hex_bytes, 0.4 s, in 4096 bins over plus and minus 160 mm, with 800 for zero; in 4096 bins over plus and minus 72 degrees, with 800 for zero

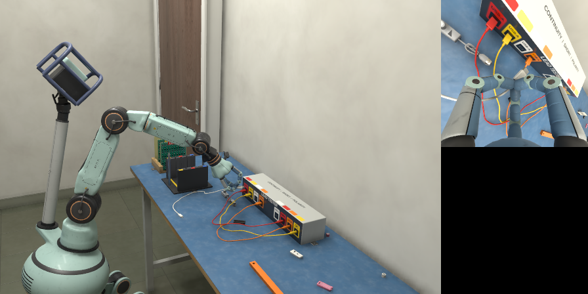R 82 758 1599, 58 81 10, 52 -28 -80, 0, tips 0 -8 133, 5 3 131, -7 6 133. Base. Camera 1669, 1 34 94, 100 -2 0

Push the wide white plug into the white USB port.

8067CBB678BA8886ECEEB800800800800800800800800800800800800
